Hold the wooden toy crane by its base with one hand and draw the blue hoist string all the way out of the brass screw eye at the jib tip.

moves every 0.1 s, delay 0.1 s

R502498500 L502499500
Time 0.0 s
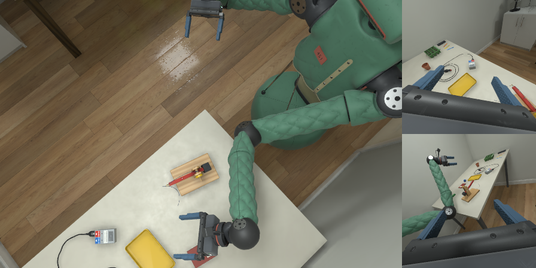C579 R499762393485530406405522522110e532853503 L481754219410543490509540591110e550815314

R502496500 L502497500
R502492500e501496499 L501492500e500495500
R501487499e502489499 L501486500e500488500
R502480499e502483499 L502480500e501482500
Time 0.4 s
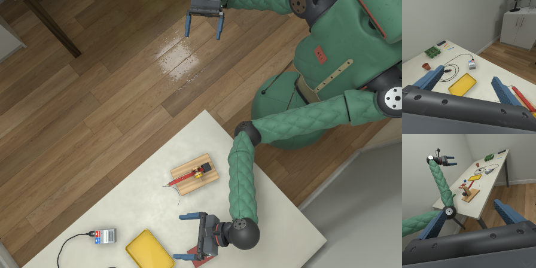C579 R499760393485530406405522522110e531852503 L481752219410543490509540591110e550814314

R502476500e500479499 L503476499e500479499
R502470500e496475499 L502471499e499475498
R501472500e497476499 L501473500e499476499
R501475500e499478499 L501475500e500478499
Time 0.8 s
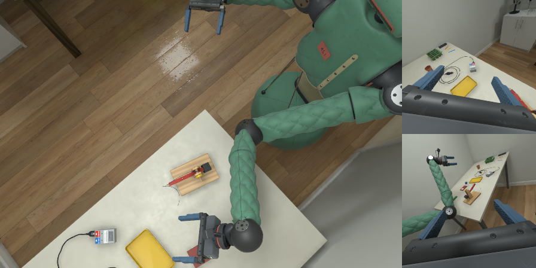C579 R499750393485529406405522522110e530843503 L481742219410543490509540591110e549805313

R502477500e501480500 L501477500e500479499
R502478500e502481499 L502478499e501480500
R502478500e502481499 L502478499e501480500
R502477499e501480499 L502477500e501480500
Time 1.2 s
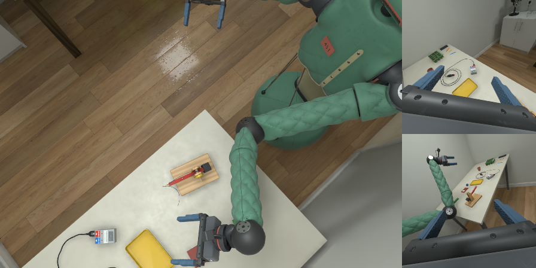C579 R499741393485530406405522522110e530833504 L481733219410544490509540591110e549795313

R502476499e500479499 L502477500e500479500
R501476500e500479499 L502477500e500479500
R501478500e501481499 L502478499e500480500
R502478500e501481499 L502478500e501480499
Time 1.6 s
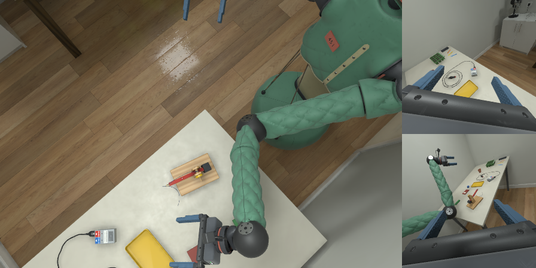C579 R499732393485530406405522522110e530824504 L481724219410543490509540591110e549786313

R502477500e501480498 L502477500e501480499
R502478500e502481498 L502478500e501480500
R502477499e501480499 L502477499e500479500
R502478499e501481499 L502479499e500480500
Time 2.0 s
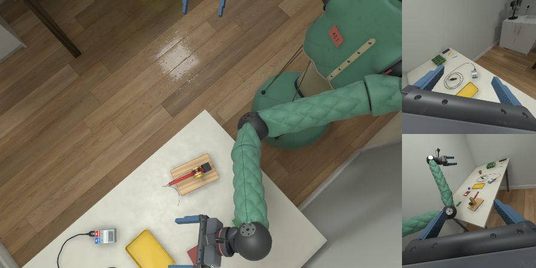C579 R499723393485530406405522522110e530816504 L481715219410543490509540591110e549778313

R502480500e504483498 L501481500e501482501
R502487500e507489497 L501487500e502487502
R502494500
hold
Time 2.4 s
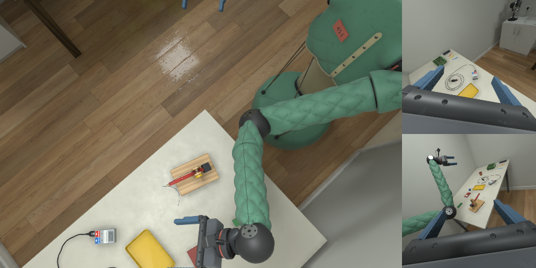C579 R499717393485530406405522522110e532809503 L481709219410543490509540591110e550770314

hold
hold
hold
R500504490501498501495 L502503504501499500496e506511498
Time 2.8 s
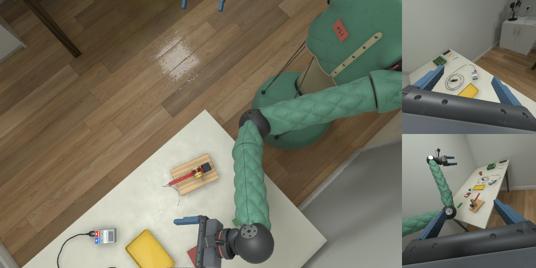C579 R499717393485530406405522522110e532808503 L480709219411544490509540591110e550770314

R496511478502497502485 L501510510502498499488e512523496
R492520466502495502500 L500519515503497498500e517533495
R489526459503494502477 L499524518503497498490e521538494
R488529455503493502500 L498527520504497497500e525540493
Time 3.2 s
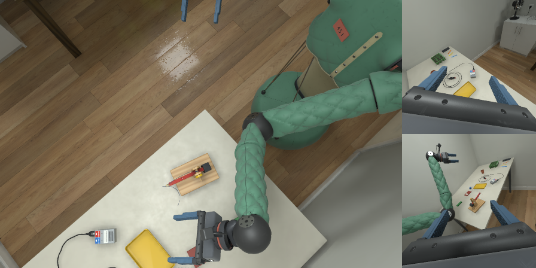C579 R496724383490532406403520517086e530809501 L480715224412546488507537593090e554778313

R489528455504493503490 L498526520504497498492e526537491
R490529455504493503500 L499526521504496498500e527536490
R489529455503493503491 L499527521504496498492e528535487
R489529456503493503500 L498526520504497497500e528531485
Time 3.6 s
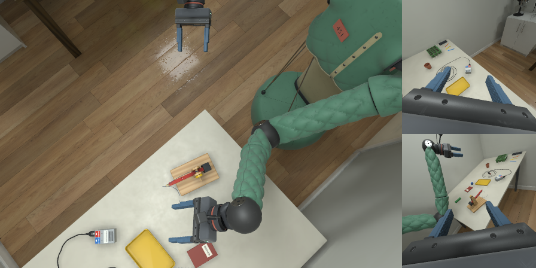C579 R491736364498536407401515508067e525810492 L478727232414550486503532595074e564794310

R489530456504493503490 L498527519504497497492e529528483
R489530456504493503500 L498527519504497498500e529526483
R490530457503493503490 L498528518504497498492e523522493
R490531457503494503500 L498527518504497498500e513516508
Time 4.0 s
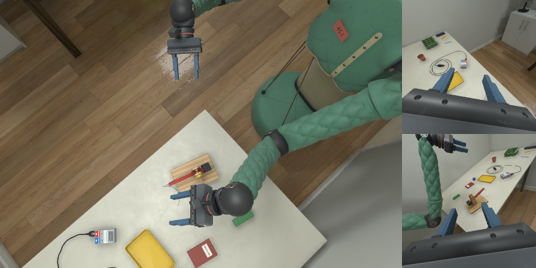C579 R486749346507541409401511498047e521812480 L477739241417554484499526596058e577807304

R490531458504494503491 L497526519504496497492e507512518
R490531458504493503500 L497527519504496497500
R489532458503493503490 L497529517504496497492
R490533457503493503500e493504463 L497530516504496497500
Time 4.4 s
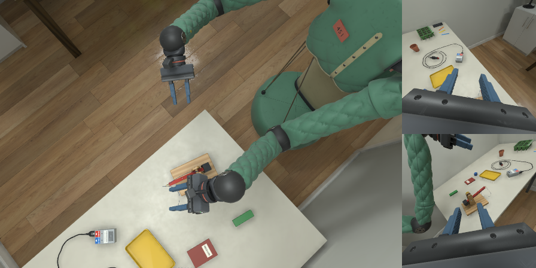C579 R481763328514546412401508488028e517814468 L475751248421558483494521598042e581813309

R491534457504493503490e494504463 L497530516503497497492e512513510
R492534459504493503500e494502464 L497529514503497498500e514513505
R492535459504493503492 L497530513504496498493e515513501
R492535461503494503500 L496529514504496497500e512510504
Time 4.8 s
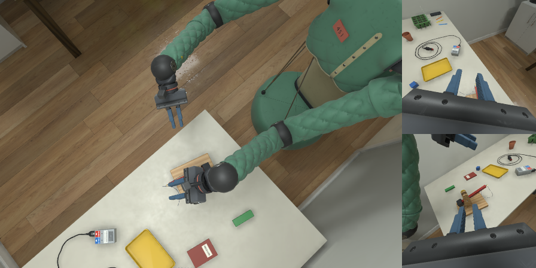C579 R477778310521551416403505478009e515815454 L473764254424562482490516598026e586819316

R492536461503494503500 L497530513504496497500e513510500
R493538463504493503500 L496531512504496497500e511509503
R494539463504493503500 L496533510504496497500e509508505
R495540465503494503500 L495531508504497498500e509507501
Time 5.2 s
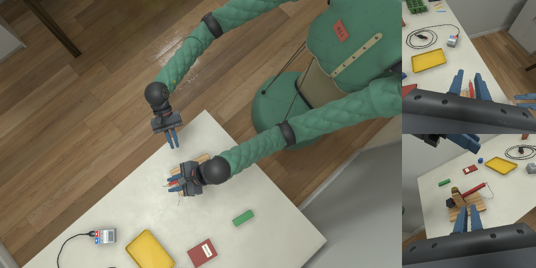C579 R473794294528556422405502468009e513815440 L471778260428567481484511598026e592824317

R497541468503494503500 L495531507503497498500e508506501
R500540473503494503500 L496529504503497498500e505504502
R500535479503495503500 L496525503503497498500e505503496
R502528486502496502500 L497519501502497498500e504501493
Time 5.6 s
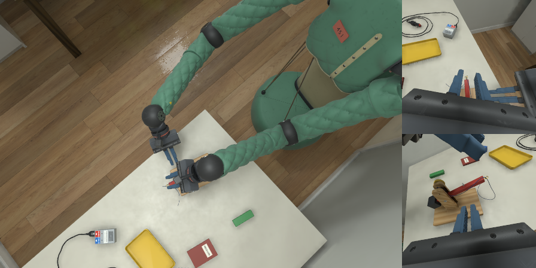C579 R472812282533560427409500459009e513815428 L468791262431570481480507598026e596827319

R503522491502497501500 L499513500502498499500e501500495
R503511496 L500506500
L501501500
R501498500500500501500
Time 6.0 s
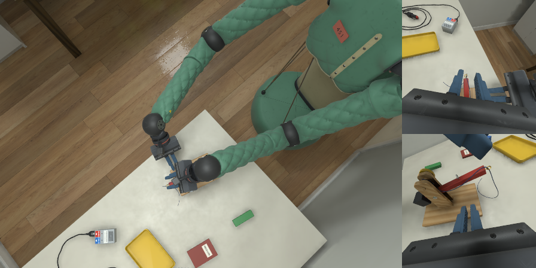C579 R473820278535562429410500456009e514815424 L467797262432571481478505597026e598828318

hold
R501499500
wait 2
R502497500 L502497500
hold
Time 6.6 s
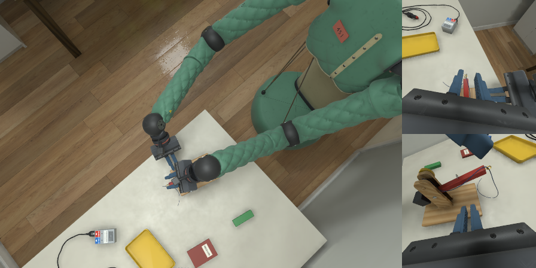C579 R472820278534562429410500456009e514815424 L467796262432571481478505597026e598828318

L502497499
hold
hold
hold
R504507494 L501506500500500499486
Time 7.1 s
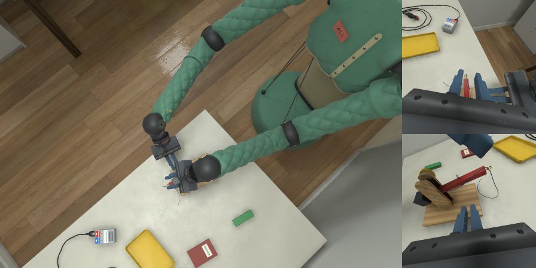C579 R473819278534562429410500456009e514815424 L467796262432571481478505597026e598828318

R506516489 L500513501
R505518490 L500515500
R503514495 L501512500
R502509499 L502509500
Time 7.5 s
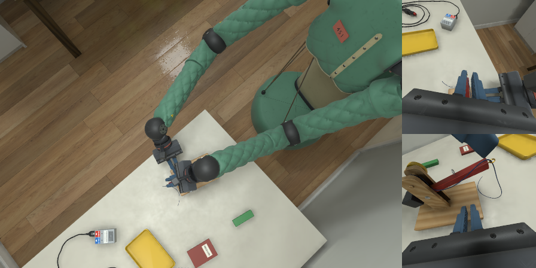C579 R474826275534562429410500456009e515816422 L467801262433572481478506597012e599829319

R502506500 L502506501
R501503500 L501503500
L501502499
hold
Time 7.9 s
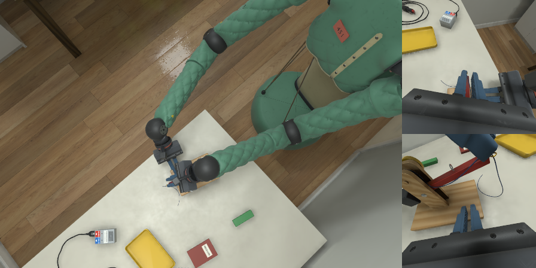C579 R474827275534561429410500456009e516817422 L467804263433572481478506597012e601830321

hold
R502503500501500500500 L500499500500500500488
R502503500
L501498500
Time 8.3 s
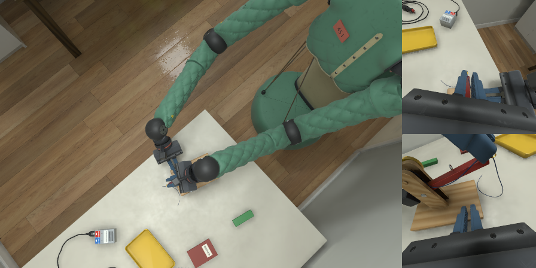C579 R474827275535561429410500456009e516817422 L467804262433572481478506597004e601830320

Le499498494
L502497500
L503492500
L504486501
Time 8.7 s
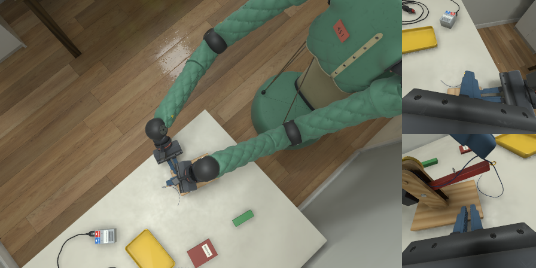C579 R474827275535561429410500456009e516817422 L467804262433572481478506597000e601830320

L508478503
L512475505
L510482504e496497497
Le498498495
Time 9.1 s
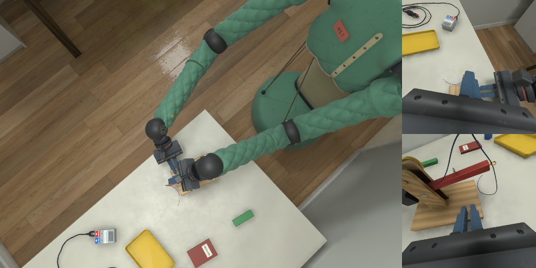C579 R474827275535561429410500456009e516817422 L470796264433572481478506597000e599829320

hold
L501499500
hold
hold
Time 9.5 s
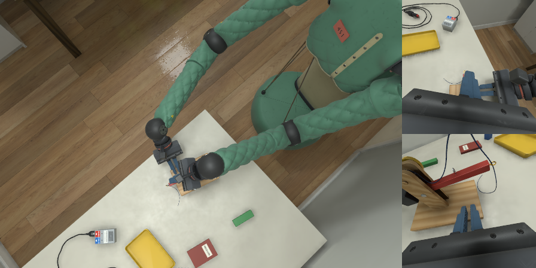C579 R474827275535561429410500456009e516817422 L470795264433572481478506597000e600829320

L506486501
L512472503501499500500
L520460505e489492496
L528457505e492494494
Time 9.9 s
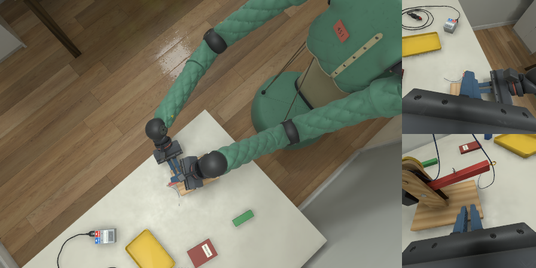C579 R474827275535561429410500456009e516817422 L473788265433572481477505597000e598828320

L538461504501499500500e498498494
L545471503e504502497
L552482501501499499500e513508499
L554493499501499499500e520512500
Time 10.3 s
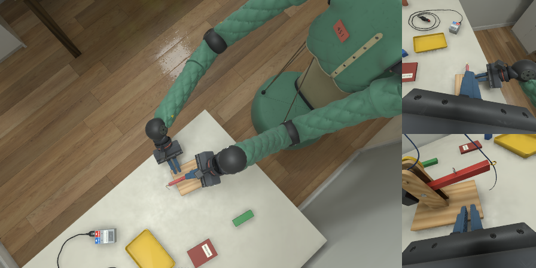C579 R474827275535561429410500456009e516817422 L489774267433572481476504597000e598828319

L553507498e528517503
L552517498501499500500e535521507
L548527501e540522512
L543533504502499499500e549523508
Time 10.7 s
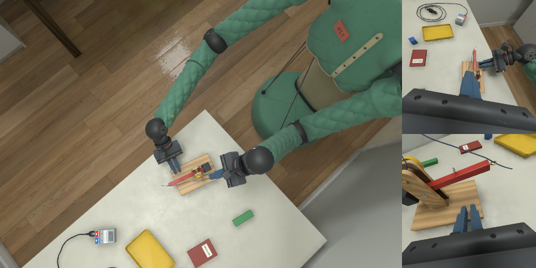C579 R474827275535561429410500456009e516817422 L510778267434572481475503597000e609835321

L533535510e548520508
L526535514e543517515
L517533518501500500500e534514522
L511532518501499500500e530510523
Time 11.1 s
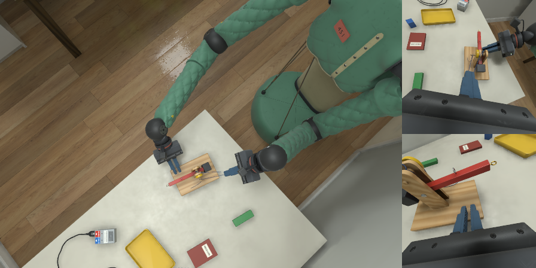C579 R474827275535561429410500456009e516817422 L523793272434573481474502597000e629844327

L504534512e526507519
L500536504e521505514
L494534495501499499500e513503506
L489532489e505501500
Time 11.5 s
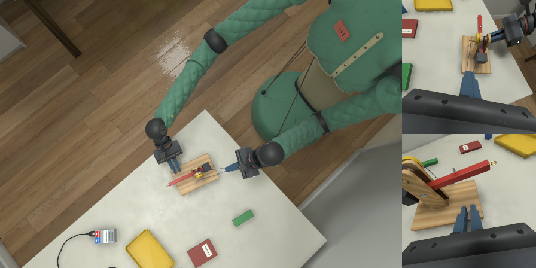C579 R474827275535561429410500456009e516817422 L524807276435574481473501596000e641847336

L486524487e499500495
L488518489e496500494
L493508493500500501500
hold
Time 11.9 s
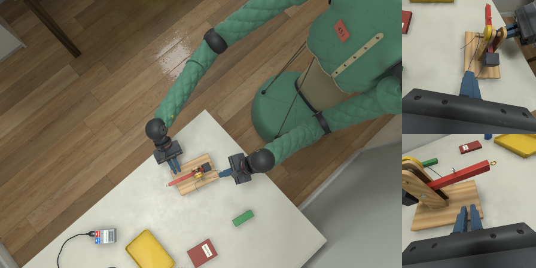C579 R474827275535561429410500456009e516817422 L518817271436574481472500596000e642848335

hold
hold
hold
hold
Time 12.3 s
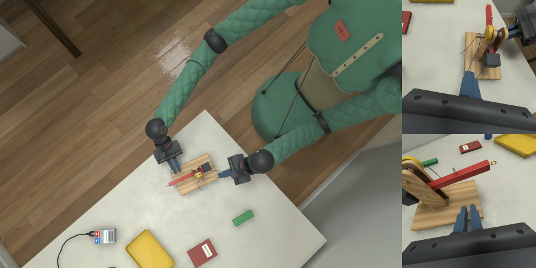C579 R474827275535561429410500456009e516817422 L518817271435574481472500596000e642848335

L501499499500500500530
hold
L501499500
hold
R502502500
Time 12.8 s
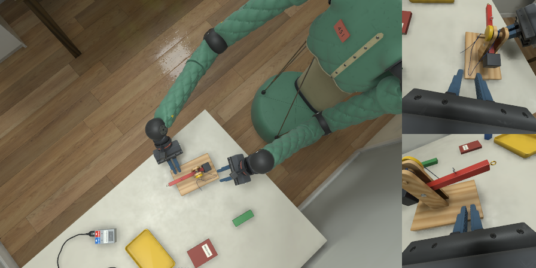C579 R474827275535561429410500456009e516817422 L518817271435574481472500596030e642848335

R501495502 L505492501
R499486505501500500536 L511484502500500500524
R495473511e492493502 L517473504e495499495
R493464518500500501540e490491507 L522465506501500500519e493498493
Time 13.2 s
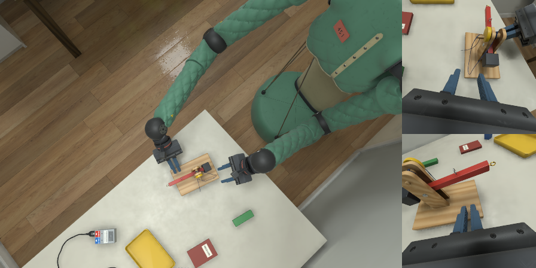C579 R474826276535561429410500456009e515816423 L520815271435574481472500596051e642848335

R491462524500500501540e488490511 L524460506e490497492
R489464527500500500522e487489513 L524459506500500500500e487496491
R489472525e489490511 L519466505e486496491
R491479520e491492509 L515473503e487496492
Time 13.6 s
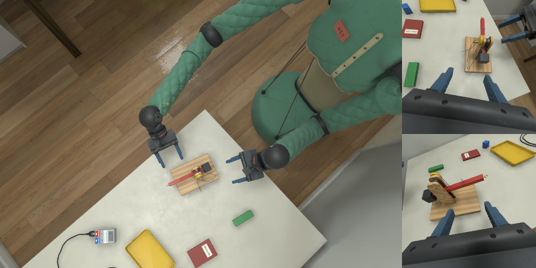C579 R469811285534562429410500456069e511813429 L529799274435574482472500596070e639847333

R495487512e495495503 L509483501e490497494
hold
L502498500
hold
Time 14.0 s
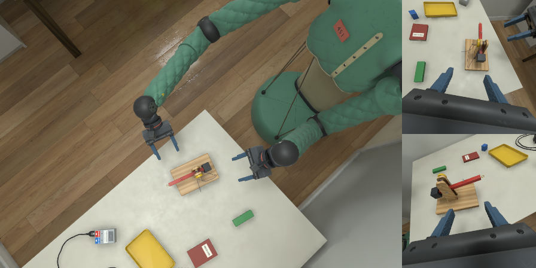C579 R466806291534562429410500456069e509811433 L532792275435574481472500596070e636846331

hold
hold
hold
hold
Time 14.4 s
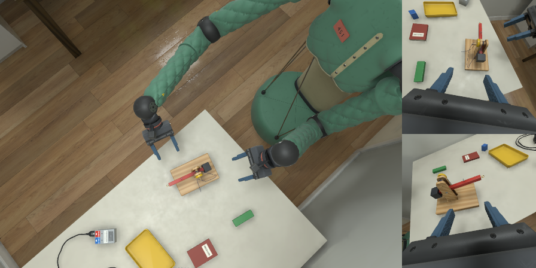C579 R466806291535562429410500456069e509811433 L532792275435574481472500596070e636846331

hold
hold
R501498500
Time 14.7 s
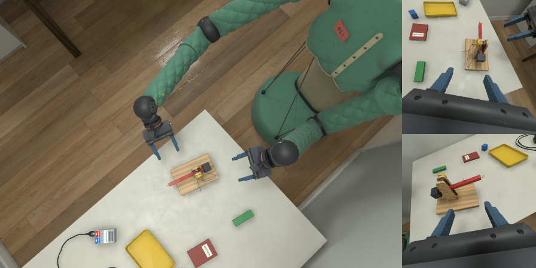C579 R466806291535562429410500456069e509811433 L532792275435574482472500596070e636846331

done
